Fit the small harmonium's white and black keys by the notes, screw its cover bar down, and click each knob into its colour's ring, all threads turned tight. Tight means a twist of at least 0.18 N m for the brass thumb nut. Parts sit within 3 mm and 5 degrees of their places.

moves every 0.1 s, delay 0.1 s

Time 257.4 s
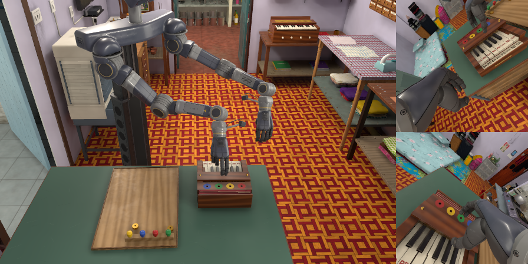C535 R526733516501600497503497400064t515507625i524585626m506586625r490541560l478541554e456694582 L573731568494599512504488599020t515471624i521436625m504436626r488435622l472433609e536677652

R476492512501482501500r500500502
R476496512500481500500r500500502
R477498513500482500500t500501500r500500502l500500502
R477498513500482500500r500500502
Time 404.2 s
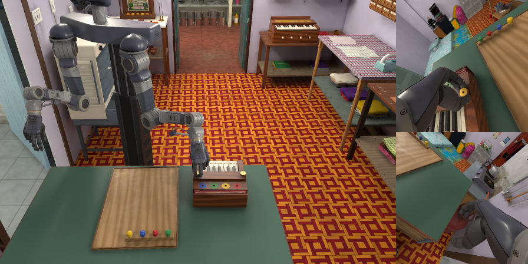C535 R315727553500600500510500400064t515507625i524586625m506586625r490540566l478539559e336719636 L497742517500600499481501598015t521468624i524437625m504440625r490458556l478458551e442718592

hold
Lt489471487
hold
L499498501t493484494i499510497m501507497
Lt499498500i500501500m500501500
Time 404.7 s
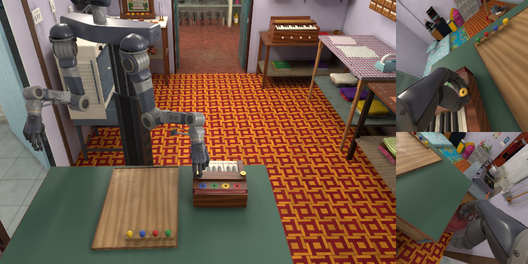C535 R315727553500600500510500400064t515507625i524586625m506586625r490540566l478539559e336719636 L497742517500600499483501599015t521468624i524437625m504439625r490457556l478458551e443718592

Lt500501500i500499500m500499500
L499497501t500502500i500497500m500497500
Lt499503500i500496500m500496500
Lt498506500i500493500m500493500r500501502l500501501
L500495502t496508500m501491500
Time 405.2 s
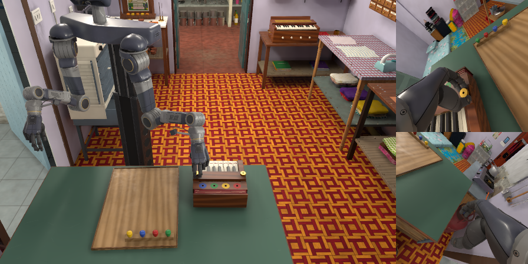C535 R315727553500600500510500400064t515507625i524586625m506586625r490540566l478539559e336719636 L497742517500600499484500599022t522472624i524433626m504436625r490457556l478458551e443718592

L500488502t495506500m502494500r500502506l501502505
L498481499t496503500r500501504l501501504
L494476494t497501500
L488478484r500500502l500500502
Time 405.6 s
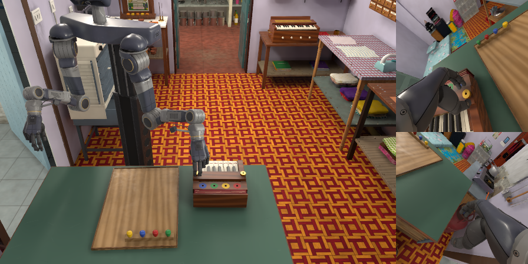C535 R315727553500600500510500400064t515507625i524586625m506586625r490540566l478539559e336719636 L497737516500600499484501599036t517479624i524428626m506428625r490459561l479461555e444717591

L479486472500501500500t499500500r500500502
L473494464r500500502l500500502
L470498461500501500500r500500502
L470500460500501500500r500500502l500500502
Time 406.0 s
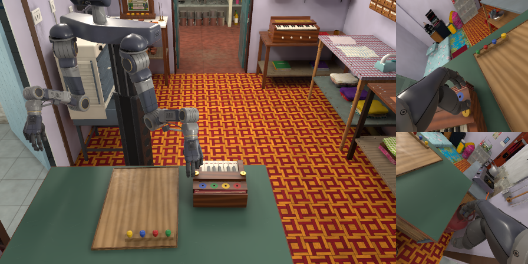C535 R315727553500600500510500400064t515507625i524586625m506586625r490540566l478539559e336719636 L488731505500600500485500599036t515479624i524428626m506428625r490459563l478461557e447716586

L470501460500501500500
L470502461r500501501l501500501
L471504461499501500500
L471507461e504492481
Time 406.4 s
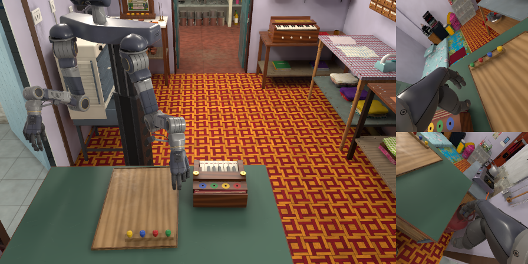C535 R315727553500600500510500400064t515507625i524586625m506586625r490540566l478539559e336719636 L475732487499600500486500599036t515479624i524428626m506428625r490459566l478461559e447713578

L470509461500501500500
L471511462500501499500
L472513462499501499500
L472514463499501500500
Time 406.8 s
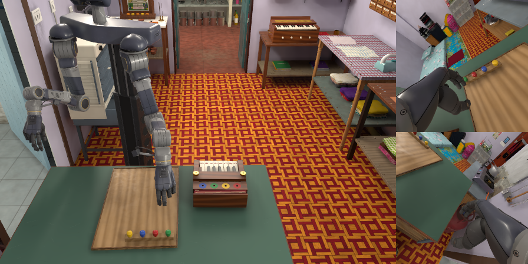C535 R315727553500600500510500400064t515507625i524586625m506586625r490540566l478539559e336719636 L461736470500600501488499599036t515479624i524428626m506428625r490460566l479461559e448709568

L474515466
L477514470499501500500
L482511477
L488507485
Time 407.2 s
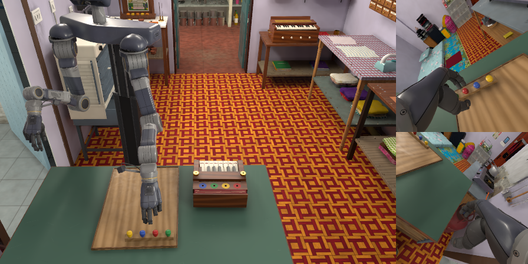C535 R315727553500600500510500400064t515507625i524586625m506586625r490540566l478539559e336719636 L449743454500600501489499599036t515479624i524428626m506428625r490460566l479461559e445704557

L493504491
L495501495
L497500498
L498500499
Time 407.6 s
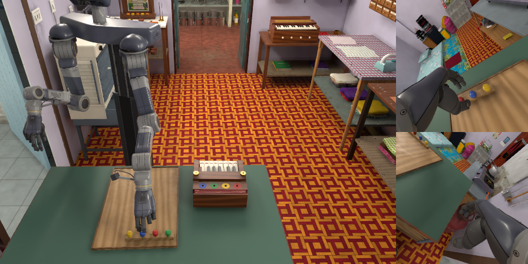C535 R315727553500600500510500400064t515507625i524586625m506586625r490540566l478539559e336719636 L445746449499600500489500599036t515479624i524428626m506428625r490460566l479461559e444701553

hold
L499499501
hold
hold
L499504501t500498500i500502500m501502500
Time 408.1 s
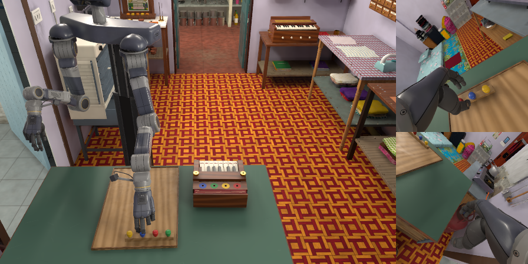C535 R315727553500600500510500400064t515507625i524586625m506586625r490540566l478539559e336719636 L445746448499600500489500599036t515479624i524428626m506428625r490460566l479461559e443700553

L499509502t500492499i499505499m500504499
L499511502t500498500i500501500m500501500
L499510502
L499509502
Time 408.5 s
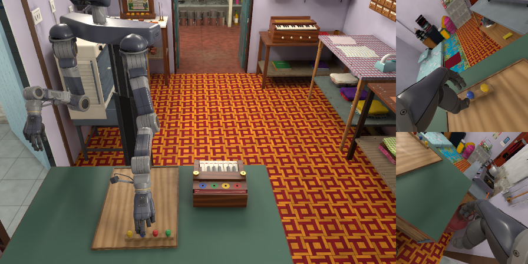C535 R315727553500600500510500400064t515507625i524586625m506586625r490540566l478539559e336719636 L445749448499600500489500599028t515474624i523431625m506431625r490460566l479461559e443701553

L500509502
L500510501
L499510501
L499507501
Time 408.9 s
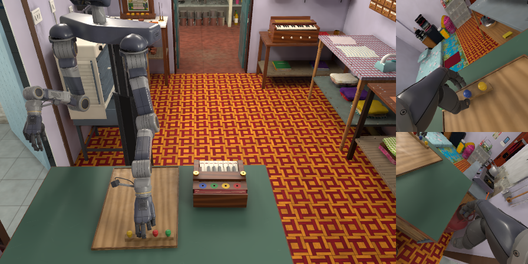C535 R315727553500600500510500400064t515507625i524586625m506586625r490540566l478539559e336719636 L445754449499600500489500599032t515476624i524429626m506430625r490460566l479461559e443701553

L499505502
hold
L500500501
L500499501
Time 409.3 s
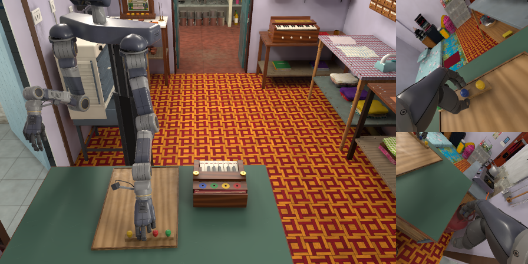C535 R315727553500600500510500400064t515507625i524586625m506586625r490540566l478539559e336719636 L444757449499600500489500599032t515476624i524429626m506430625r490460566l479461559e442701553

hold
Lt500497500i500505500m500504500
Lt500496500i500506500m500505500
Lt500496500i500506500m500505500
Lt500496500i500506500m500505500
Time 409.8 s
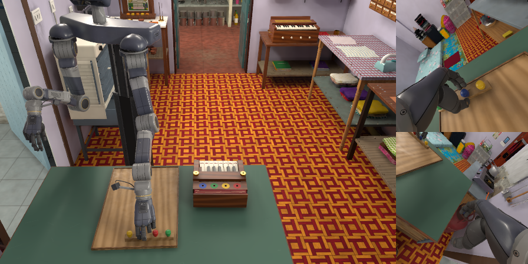C535 R315727553500600500510500400064t515507625i524586625m506586625r490540566l478539559e336719636 L444757448499600500489500599026t515474624i524433626m506433625r490460566l479461559e442701553

Lt500496500i500506500m500505500
Lt499496500i500506500m500505500
Lt499496500m500505500
Lt500501500i500501499m500506500
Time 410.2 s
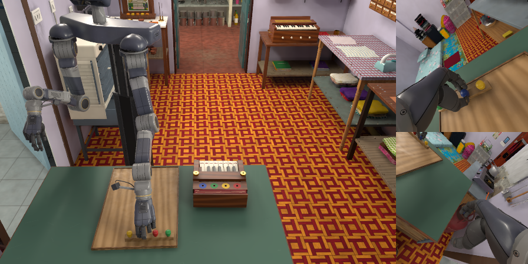C535 R315727553500600500510500400064t515507625i524586625m506586625r490540566l478539559e336719636 L444757448499600500489500599016t515470625i524439626m506439626r490460566l479461559e442701553

Lt501492498i499506498m500504498
Lt502483495i498510497m500506496r500500497l500500497
Lt502481494
L499498502m500507497r500500497
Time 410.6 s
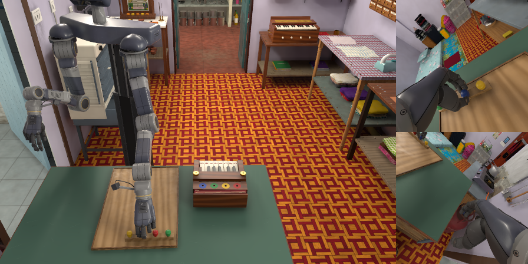C535 R315727553500600500510500400064t515507625i524586625m506586625r490540566l478539559e336719636 L445757448499600500489500599014t515470625i524441626m506441625r490460565l479461559e442701553

L500495502i498510497r500500497l501499498
L500488501t502484495l501499498
L500481502i498511496m499508496r500500497l501499498
L502470504r500500497l500500498
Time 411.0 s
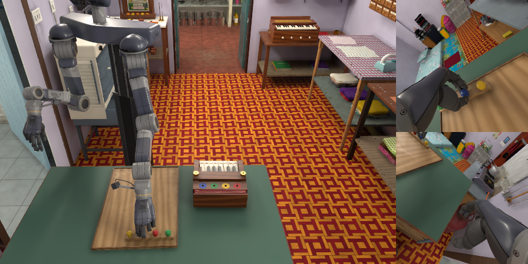C535 R315727553500600500510500400064t515507625i524586625m506586625r490540566l478539559e336719636 L444755448499600500489500599013t515469624i525441626m507440625r490460561l479460555e442701553

L506463508500499500500
L517464517500496500500t502482494r500499498l500500498e510504509
L527469527500493500500t503480494i497511496m500509497r500499498e512508516
L532473533500491500500t503478492i497512495m500510496l500499498
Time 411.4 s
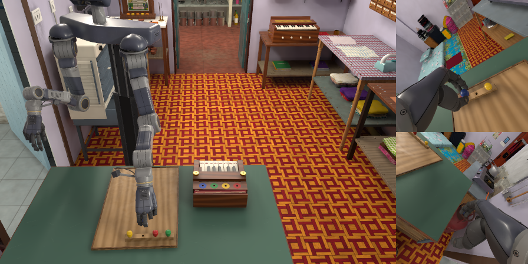C535 R315727553500600500510500400064t515507625i524586625m506586625r490540566l478539559e336719636 L448741452500600500487500599013t515469624i525442626m506441625r490460558l479460553e445702556

L534477535501490500500t503477492i497513495r500499499
L535481535501490500500
L536483536500490500500r499498499
L537487537500490500500
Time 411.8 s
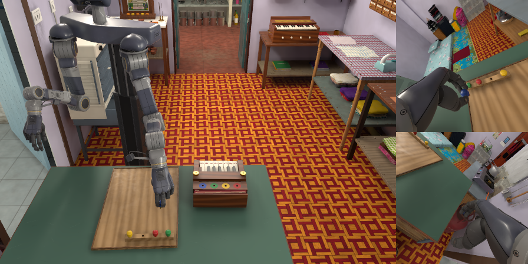C535 R315727553500600500510500400064t515507625i524586625m506586625r490540566l478539559e336719636 L464731466500600500473500596012t515469624i525442626m507441625r490459557l478459551e448707564

L537491537501490500500
L537495538501490500500
L538498538500489499500t504480493i497511496m499509496
L538499538500490499500t503484495i497510497m499507497
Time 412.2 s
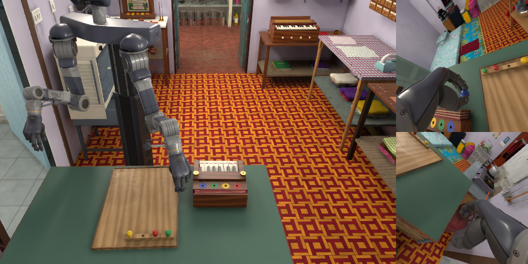C535 R315727553500600500510500400064t515507625i524586625m506586625r490540566l478539559e336719636 L481727482499600500458500591012t515469624i525442626m507441625r490458556l478459551e449711572

L537499537500490500500
L534500535501490500500e504503512
L529503531501492500500e504503511
L520508521500494500500
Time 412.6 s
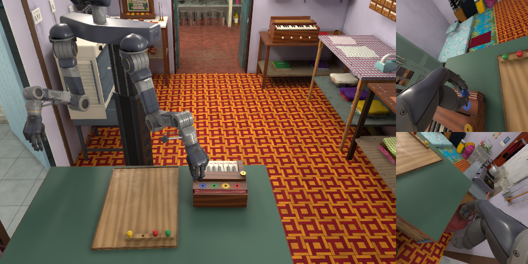C535 R315727553500600500510500400064t515507625i524586625m506586625r490540566l478539559e336719636 L498728497500600500444500583013t515469624i525441626m506441625r490458556l478459551e450713579

L511513512
L504515506
L501513503500499500500
L500507501
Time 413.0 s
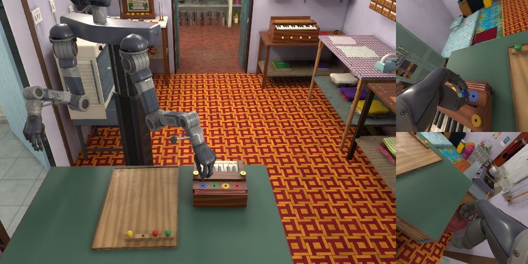C535 R315727553500600500510500400064t515507625i524586625m506586625r490540566l478539559e336719636 L504733503500600500440500580013t515469624i525441626m506441625r490458556l478459551e449714582

hold
hold
hold
hold
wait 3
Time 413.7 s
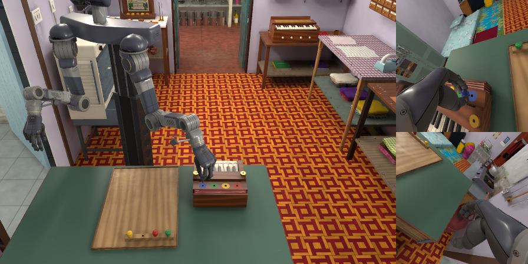C535 R315727553500600500510500400064t515507625i524586625m506586625r490540566l478539559e336719636 L504735503500600500439500579013t515469624i525441626m506441625r490458556l478459551e448715582

hold
L500501502499500500500
L500503502498500501500
L500503502497500502500
L500503501
L500503501498500501500
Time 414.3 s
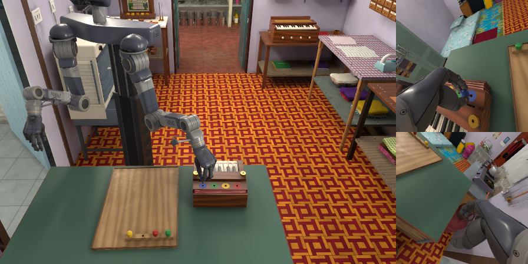C535 R315727553500600500510500400064t515507625i524586625m506586625r490540566l478539559e336719636 L504736503498600498439501579013t515469624i525441626m506441625r490458556l478459551e448715583

L500503501
L500503502
L500503502
L499502501
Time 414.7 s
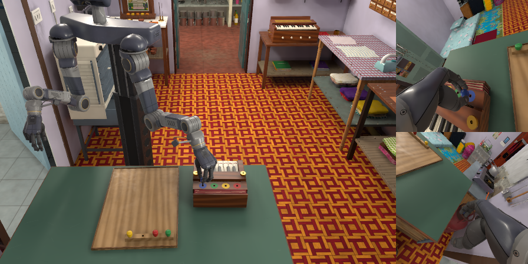C535 R315727553500600500510500400064t515507625i524586625m506586625r490540566l478539559e336719636 L504738503497600496439501579013t515469624i525441626m506441625r490458556l478459551e447715584

L499502501
L499502501t503484495i497511496
L500503502
L500503502
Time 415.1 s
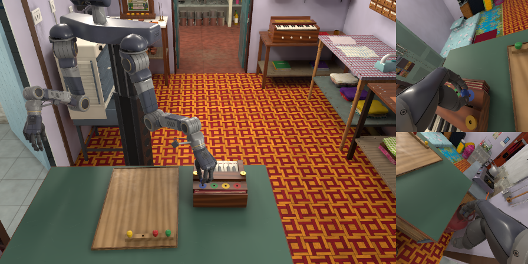C535 R315727553500600500510500400064t515507625i524586625m506586625r490540566l478539559e336719636 L504740503497600496439501579013t515469624i524441626m506441625r490458556l478459551e447716584

L499502501
L499500501
hold
hold
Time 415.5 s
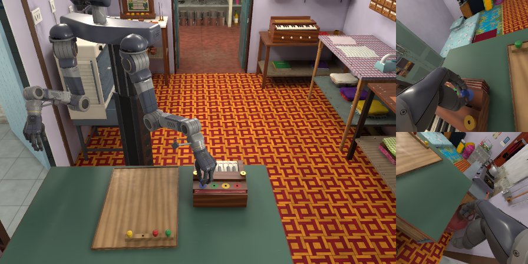C535 R315727553500600500510500400064t515507625i524586625m506586625r490540566l478539559e336719636 L504741503497600496439501579013t515469624i524441626m506441625r490458556l478459551e446716585

L500502501
L500504501
L499505502
L499505502
L500506501
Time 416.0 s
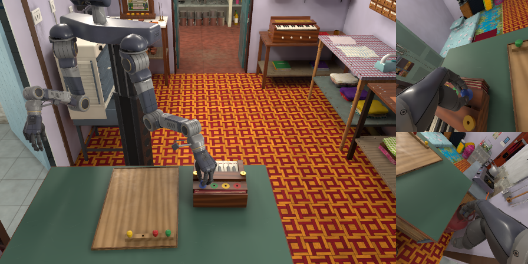C535 R315727553500600500510500400064t515507625i524586625m506586625r490540566l478539559e336719636 L504743503497600496439501579013t516469624i524441626m506441625r490458556l478459551e446716585

L500508502t502481494i498513495m500507497
L499510502t503479493i497513495m500508497
L499513502t503477492i497514494m500509496
L499515502
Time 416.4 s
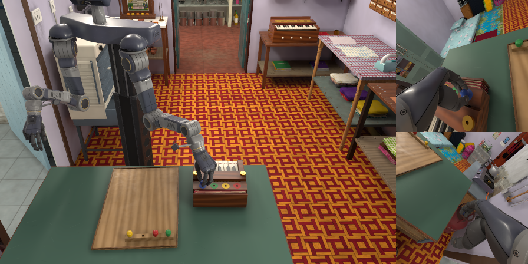C535 R315727553500600500510500400064t515507625i524586625m506586625r490540566l478539559e336719636 L504743503498600495439503579012t516469624i524442626m506441625r490458556l478459551e446716585

L499517502t502477492i498513495m500510496
L499517502
hold
L499516502
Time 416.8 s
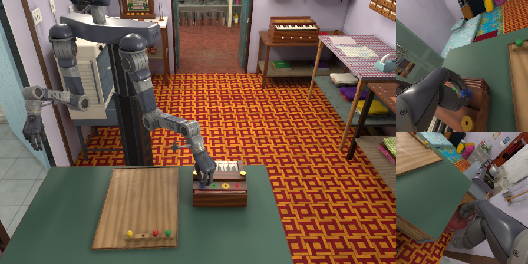C535 R315728553500600500510500400064t515507625i524586625m506586625r490540566l478539559e336719636 L504744503498600494439504579012t516469624i525442625m506442624r490458556l478459551e445716585

hold
L499515502
L499511502
L499507502
L499503502
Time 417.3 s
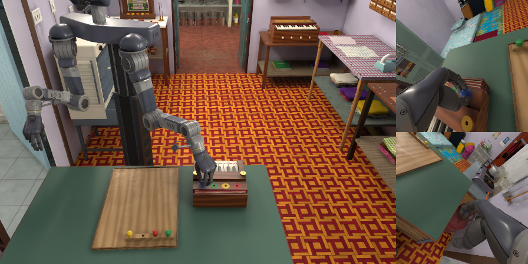C535 R315728553500600500510500400064t515507625i524586625m506586625r490540566l478539559e336719636 L504743503498600494439503579012t516469624i525442625m507442625r490458556l478459551e446716585

L499498502
L499496502
L499495502
Lt501483495i497509497m499507497
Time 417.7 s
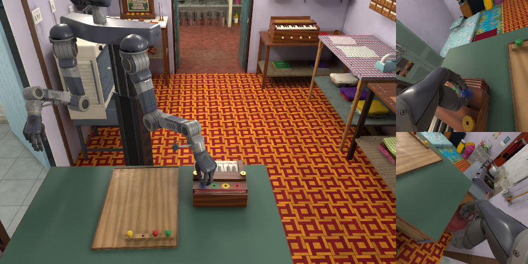C535 R315727553500600500510500400064t515507625i524586625m506586625r490540566l478539559e336720636 L504743503497600496439501579012t516469624i525442626m507442625r490458556l478459551e446716585

Lt501481494i497511496m499508496
Lt502479493i497512496m499509496
Lt502477492i497514495m500511495
Lt501483494i497510496m500508496
Lt500494499i499503499m500503499
L499497502t500501500i500499500m499499500
L499498502t500502500i500498500m500498500
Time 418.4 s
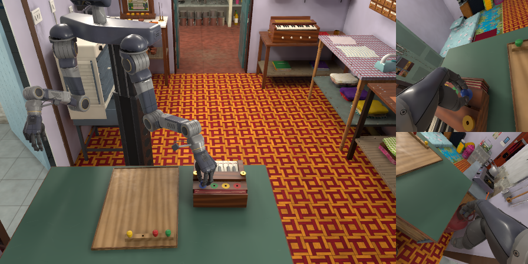C535 R315727553500600500510500400064t515507625i524586625m506586625r490540566l478539559e336719636 L504743503497600496439501579014t515470625i525441626m506441626r490458556l478459551e446716585

Lt500503500i500497500m500497500
L499493501t500504500i500496500m500496500
L499485500t500507500i499489499m500491500r500500503l500500503
L497477497500501500500t500505499i499492499r500501504l500501503
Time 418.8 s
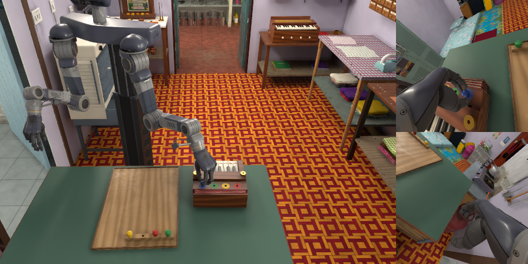C535 R315727553500600500510500400064t515507625i524586625m506586625r490540566l478539559e336719636 L504740503497600496439502579022t515473625i525436626m506436626r490457556l478459551e446716585

L493474493500502500500r500502507l501502506
L483479482500505500500r500501504l500501503
L474488471501508499500r500499503l500500503
L469496464501509499500r500500502l500500502e506493486
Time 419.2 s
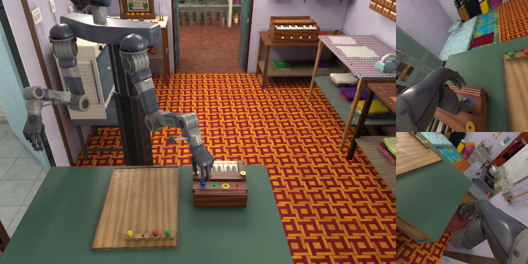C535 R315727553500600500510500400064t515507625i524586625m506586625r490540566l478539559e336719636 L499731497497600496444502583033t515477624i524429625m506429626r490459563l478460556e449714581

L468499462501509499500t500500501r500500502
L469502463500509500500
L468504463500510500500r500501501l501500501
L468507463500509499500t500499500r500501501
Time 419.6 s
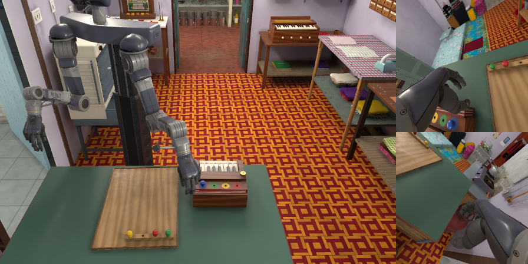C535 R315727553500600500510500400064t515507625i524586625m506586625r490540566l478539559e336719636 L485732480498600498456501590033t515477625i524429625m506429626r490459565l478460558e450711574

L469509463500509499500
L469513464500509499500r500500501l500501501
L470515465500509499500
L472517468500508499500
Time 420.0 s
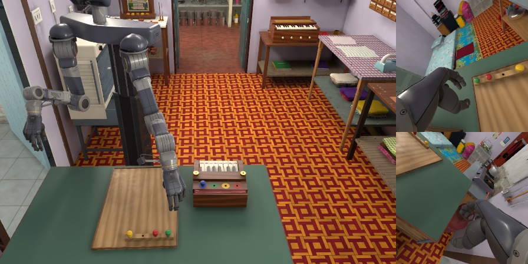C535 R315727553500600500510500400064t515507625i524586625m506586625r490540566l478539559e336719636 L471737464499600500469500595032t515477625i524429625m506429626r490460566l479461560e450707564

L475516471500507499500
L479513477500506500500
L485509484499505500500
L491506490
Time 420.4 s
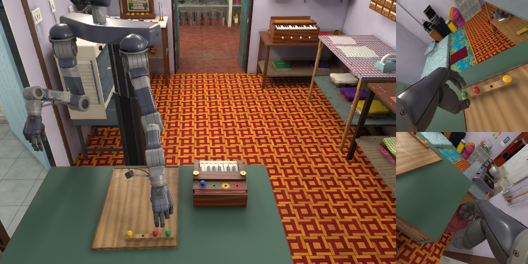C535 R315727553500600500510500400064t515507625i524586625m506586625r490540566l478539559e336719636 L460744452500600501479499598032t515477625i524429625m506429626r490460566l478461560e448701555

L494503494499501500500
L496501497500501500500
L497500499
L498500500
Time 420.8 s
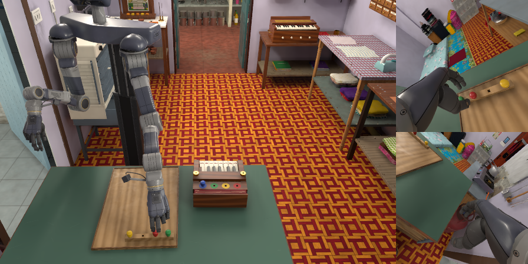C535 R315727553500600500510500400064t515507625i524586625m506586625r490540566l478539559e336719636 L458746449500600501481499598032t515477625i524429625m506429626r490460566l478461560e447699552

hold
hold
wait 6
L499504502
L499509502
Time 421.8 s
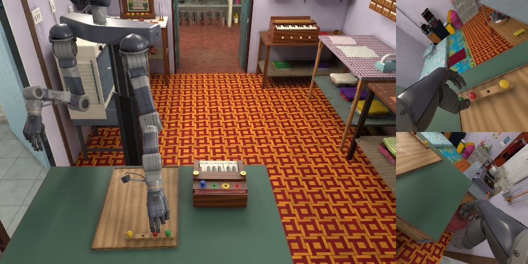C535 R315727553500600500510500400064t515507625i524586625m506586625r490540566l478539559e336719636 L458746448500600500481500598032t515477625i524429625m506429626r490460566l478461560e446699552

L498511502499501500500
L498510502
L499509502
L500509502
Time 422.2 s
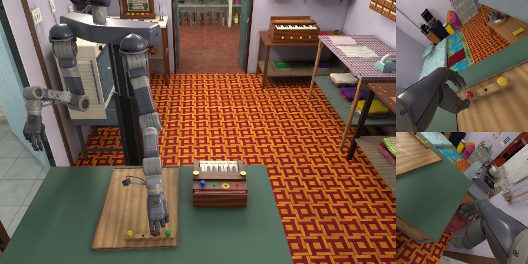C535 R315727553500600500510500400064t515507625i524586625m506586625r490540566l478539559e336719636 L457751449500600500482500598032t515477625i524429625m506429626r490460566l478461560e446700553

L500510502
L499510501
L499508501
L499505501
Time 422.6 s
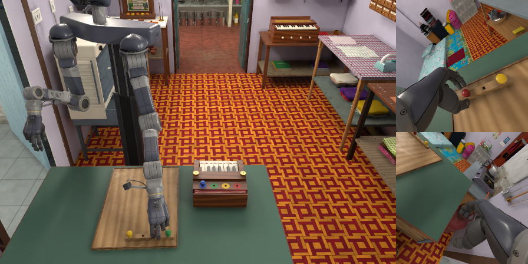C535 R315727553500600500510500400064t515507625i524586625m506586625r490540566l478539559e336719636 L457756449500600500482500598032t515477625i524429625m506429626r490460566l478461560e445700553

hold
hold
hold
Lt500495500i500505500m500506500
hold
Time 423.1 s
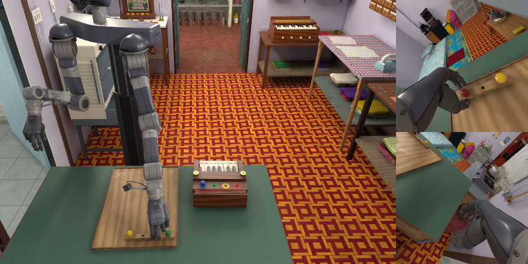C535 R315727553500600500510500400064t515507625i524586625m506586625r490540566l478539559e336719636 L457757449500600500482500598032t515477625i524429625m506430626r490460566l478461560e445700553

Lt500495500i500505500m500506500
Lt500495500i500505500m500506500
Lt500496500i500505500m500506500
Lt500496500i500505500m500506500
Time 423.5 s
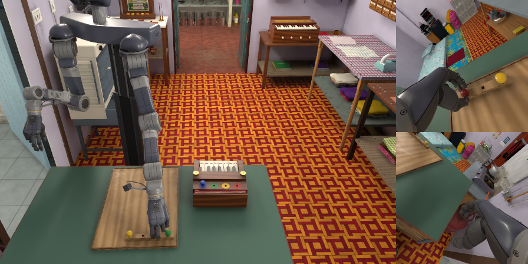C535 R315727553500600500510500400064t515507625i524586625m506586625r490540566l478539559e336719636 L457757449500600500482500598018t515470625i524436625m506438626r490460566l478461560e445700553

Lt499500500i500505500m500501499
Lt500497499i499501500m500502499
Lt501488496i499504498m500506497r500500499l501499499
Lt502480494i498507497m500510496r500500497l501500497
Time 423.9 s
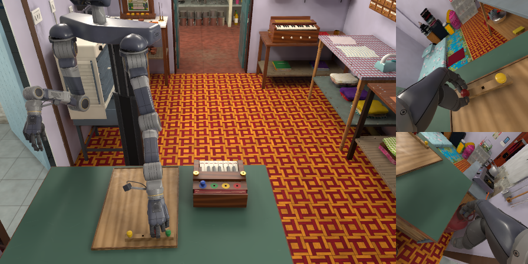C535 R315727553500600500510500400064t515507625i524586625m506586625r490540566l478539559e336719636 L457757449500600500482500598016t515470625i524439626m506440626r490460566l478461560e445700553

L500498502t501483494m500509496l501500497
L500497502t501484495r500500497l501500497
L500492501r500500497l501500497
L499486501r500500497e505498499
